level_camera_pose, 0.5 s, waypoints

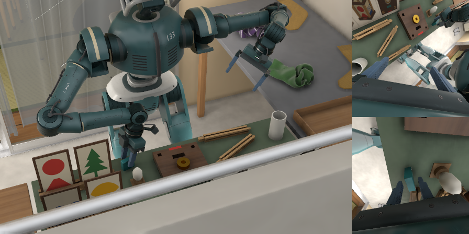R -182 1334 1268, -22 96 -16, 59 1 -81, 40. L 245 1090 1449, -49 86 -13, -82 -40 41, 110. Base. Camera 1378, 0 66 75, 100 0 0
R454833567478596484559501419040 L561772612451586487418460541110 B500500500

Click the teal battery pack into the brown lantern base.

R455833567478596483559500419000
